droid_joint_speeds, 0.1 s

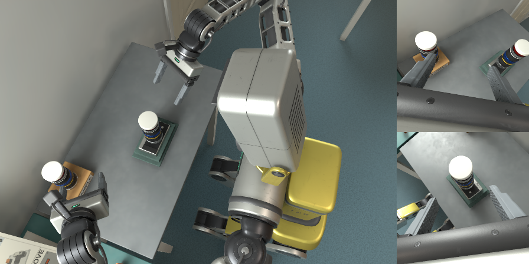R joints 129 66 -98 128 -63 66 6, 360 -135 973, 30 51 -80, 85 -52 -1, 84. L joints 83 67 -55 113 -76 65 -5, 469 188 988, 49 -62 -61, -79 -62 0, 85. Torso joints 231. Base. Camera 140 264 1737, 12 -36 -92, -96 -29 -1

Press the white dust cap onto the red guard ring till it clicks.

done
